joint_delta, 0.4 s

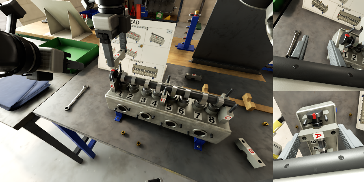R joints 117 9 -103 74 -62 91 0, 467 -6 246, -1 -1 -100, 88 -47 0, 85. L joints 127 56 -115 137 -119 57 73, 442 136 239, 72 -26 -64, -34 -94 0, 45. Torso joints 378. Base. Head -9 46. Camera 119 -13 432, 68 -11 -72, -16 -99 0

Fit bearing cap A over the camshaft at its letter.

R484486494502492477525490 L500501500500500499500500 B500500500
